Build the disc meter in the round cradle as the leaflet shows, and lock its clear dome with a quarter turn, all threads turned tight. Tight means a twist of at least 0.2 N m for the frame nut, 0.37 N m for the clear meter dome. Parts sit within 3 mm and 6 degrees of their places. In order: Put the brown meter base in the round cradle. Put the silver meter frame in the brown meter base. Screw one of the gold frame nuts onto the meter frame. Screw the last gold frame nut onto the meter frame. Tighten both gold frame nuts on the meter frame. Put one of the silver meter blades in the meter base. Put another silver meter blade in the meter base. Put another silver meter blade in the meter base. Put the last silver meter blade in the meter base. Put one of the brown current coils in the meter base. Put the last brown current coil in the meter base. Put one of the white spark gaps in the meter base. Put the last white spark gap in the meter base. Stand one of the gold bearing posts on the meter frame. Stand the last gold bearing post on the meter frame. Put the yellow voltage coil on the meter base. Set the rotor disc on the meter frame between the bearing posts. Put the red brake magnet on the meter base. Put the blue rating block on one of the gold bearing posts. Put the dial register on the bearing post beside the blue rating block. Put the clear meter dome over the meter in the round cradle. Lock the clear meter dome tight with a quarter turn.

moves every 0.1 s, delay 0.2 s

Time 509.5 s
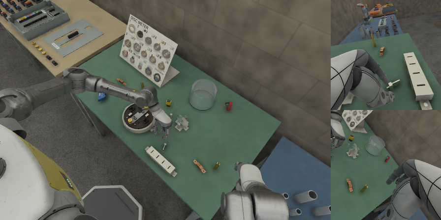C558 R564682295500600500523500597054t511502634i516599635m507547580r489543571e525609192 L498743368485591460410504544010t515468634i517431635m507453580r489456571e398681409

L510511501491494503500
L507508500495496501500
L502505499
L499501500
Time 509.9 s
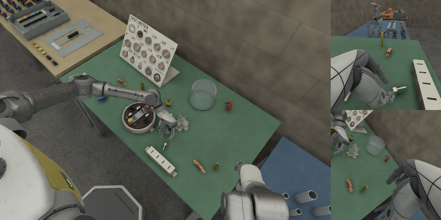C558 R564682295500600500523500597054t511502634i516599635m507547580r489543571e525609192 L504748367485581444406505532010t515468634i517431635m507453580r489456571e404686402

hold
hold
L498502497
L498505495
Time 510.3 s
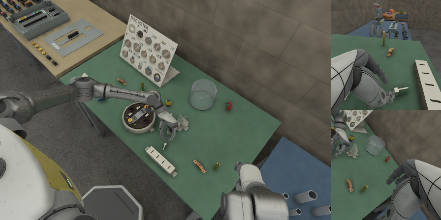C558 R564682295500600500523500597054t511502634i516599635m507547580r489543571e525609192 L505749367486580442405505531010t515468634i517431635m507453580r489456571e404687401

L497506494
L497506494
L497506494501499500500
L496507494
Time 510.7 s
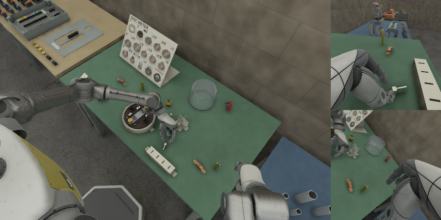C558 R564682295499600500523500597054t511502634i516599635m507547580r489543571e525609192 L505752365486581442405505531010t515468634i517431635m507453580r489456571e404689400

L496507494
L497506494500500499500
hold
L498500499
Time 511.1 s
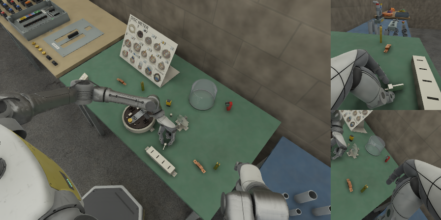C558 R564682295500600500523500597054t511502634i516599635m507547580r489543571e525609192 L504755362486581443405505530010t515468634i517431635m507453580r489456571e403690399

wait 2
L498500500
L498501500t501497500
Lt501494500i500503501
hold
L499501499t501494500i500504500
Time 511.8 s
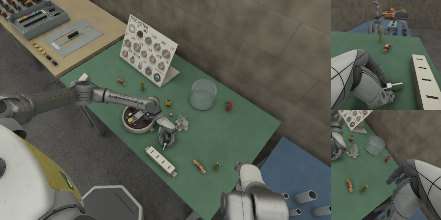C558 R564682295500600500523500597054t511502634i516599635m507547580r489543571e525609192 L503756362487581443405505530009t516467634i517431635m507453580r489456571e403691399

Lt501495500i501506500
Lt501495500i501506500
Lt500499500i500504500
Lt501494498i501505498
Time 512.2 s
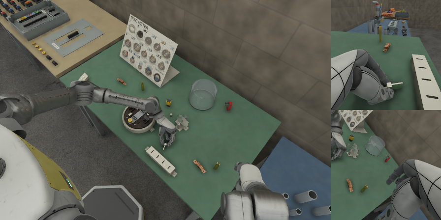C558 R564682295500600500523500597054t511502634i516599635m507547580r489543571e525609192 L503756362486581443405505530001t516462635i517436636m507453580r489456571e403691399

Lt501489496i501510496m500500497r500500497
Lt501485495i502513495
Lt501486495m500500496r500500497
Lt501486495m500500497r500500497
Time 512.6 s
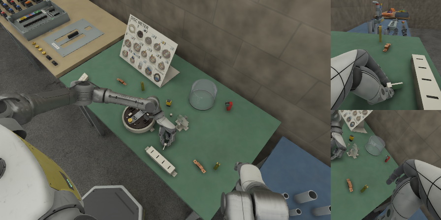C558 R564682295500600500523500597054t511502634i516599635m507547580r489543571e525609192 L503756362486581443405505530000t517461634i517437636m507453578r489456570e403691399

Lt501486495m500500497r500500497
Lt501486496m500500497r500500497
Lt501487496i502513495m500500497r500499497
Lt501487496m500500497r500499497
Lt501487495m500500497r500499497
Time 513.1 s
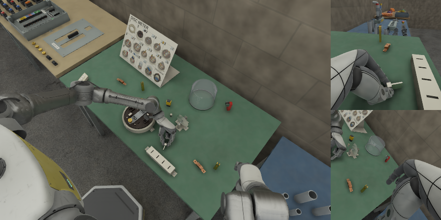C558 R564682295500600500523500597054t511502634i516599635m507547580r489543571e525609192 L503756362486581443405505530000t517460634i517437636m507453574r489456565e403691399

Lt501486496m500500497
L499497500t501486496m500500497r500499498
L499495500t501487496m500499498
L499493500t501488496i502511496m500499498r500499499
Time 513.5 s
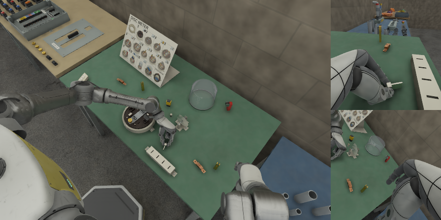C558 R564682295500600500523500597054t511502634i516599635m507547580r489543571e525609192 L503756362486581443405505530000t517460634i517437635m507453570r489455562e403691399

L498493500t500492498i501507498e503494504
L498493500t500494498i501506498m500500501r500500501e503494504
L498493500t500494498r500500502e502497501
L499495499500500500500t500493498m500501503
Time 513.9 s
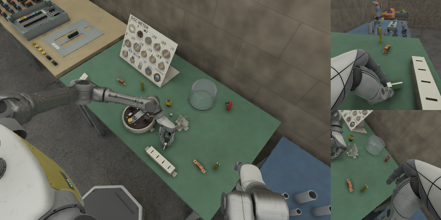C558 R564682295500600500523500597054t511502634i516599635m507547580r489543571e525609192 L504754362487581443405505530000t517460635i517437635m507451568r489454560e403690400

Lt501493498
hold
hold
L498492499505502498500
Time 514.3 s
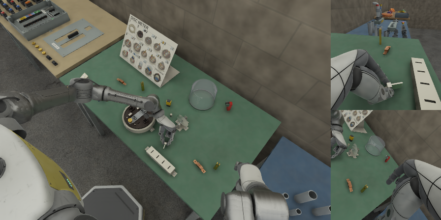C558 R564682295500600500523500597054t511502634i516599635m507547580r489543571e525609192 L504753362486581443405505530000t517461635i517437635m507453571r489454562e403689401

L497484497511503496500
L496482496515504495500t500492498i501507498r500501501
L495485495516505494500t500492498
L494486495516505493500t500491497i501509497
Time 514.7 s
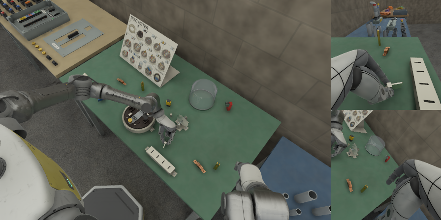C558 R564682295499600500523500597054t511502634i516599635m507547580r489543571e525609192 L503749362488587453406505533000t517461635i517437635m507453571r489454562e401687403

L494487494516505493500t500493498i501507498m500499499r500499499
L492488493516505492500t500493498
L491489492516505492500t500491497i501509497
L490490492516505492500t500493498i501507498
